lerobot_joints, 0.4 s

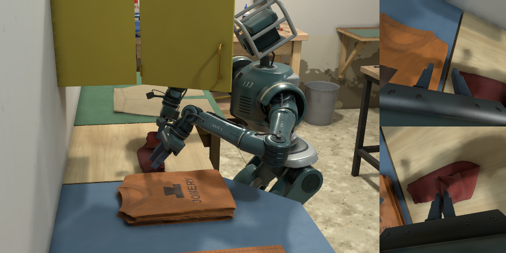R joints 107 12 -98 99 -96 76 -77, 469 44 907, 37 11 -92, -21 -96 -20, 6. L joints 75 63 -67 115 61 -72 53, 535 260 903, 62 -9 -78, -3 -100 9, 42. Torso joints 266. Base. Camera 850 1780 1622, -26 -90 -36, -96 27 1
{"right_j1.pos": 106.8, "right_j2.pos": 12.1, "right_j3.pos": -97.8, "right_j4.pos": 99.0, "right_j5.pos": -96.3, "right_j6.pos": 75.7, "right_j7.pos": -76.6, "right_grip.pos": 6, "left_j1.pos": 74.7, "left_j2.pos": 62.7, "left_j3.pos": -67.1, "left_j4.pos": 115.4, "left_j5.pos": 61.0, "left_j6.pos": -72.5, "left_j7.pos": 52.5, "left_grip.pos": 38, "t1.pos": 266.1, "forward.pos": 0.0, "left.pos": 0.0, "turn_left.pos": 0.0}

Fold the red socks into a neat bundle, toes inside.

{"right_j1.pos": 101.7, "right_j2.pos": 8.1, "right_j3.pos": -100.8, "right_j4.pos": 93.6, "right_j5.pos": -101.0, "right_j6.pos": 71.1, "right_j7.pos": -77.5, "right_grip.pos": 6, "left_j1.pos": 74.7, "left_j2.pos": 62.7, "left_j3.pos": -67.1, "left_j4.pos": 115.4, "left_j5.pos": 61.0, "left_j6.pos": -72.4, "left_j7.pos": 52.5, "left_grip.pos": 38, "t1.pos": 266.1, "forward.pos": -0.1, "left.pos": 0.0, "turn_left.pos": 0.0}
